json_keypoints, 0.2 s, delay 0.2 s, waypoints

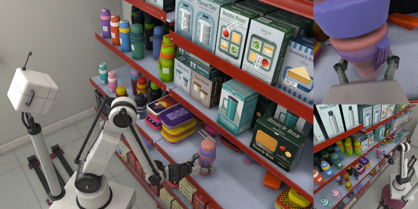R 374 -531 65, 77 -53 -34, -57 -82 0, 109. Base. Camera -763 -645 1357, 74 26 -62, 33 -94 -1
{"arm": {"points": [281.2, -467.4, 106.4, 410.8, -478.0, 65.5, 337.5, -584.6, 65.5]}, "base": [0.0, 0.0, 0.000]}

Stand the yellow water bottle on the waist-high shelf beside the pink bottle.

{"arm": {"points": [273.3, -459.4, 111.3, 405.5, -466.6, 70.6, 326.7, -580.5, 70.4]}, "base": [0.3, 0.4, 0.000]}
